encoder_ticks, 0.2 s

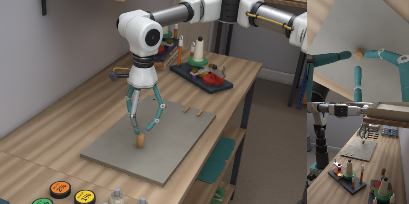R joints 97 24 -96 88 -86 86 -33, 531 0 89, 0 0 -100, 11 -99 0, 31, tips 0 -22 199, 19 11 200, -18 11 199. Torso joints 318. Base. Camera 60 949 746, 37 -80 -47, -89 -44 6
3154,2325,956,3052,1064,3024,1676,31,0,-22,199,19,11,200,-18,11,199,318,0,0,2048

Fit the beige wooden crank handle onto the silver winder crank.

3149,2325,955,3052,1059,3018,1676,31,0,-22,199,19,11,200,-19,11,199,318,0,0,2048
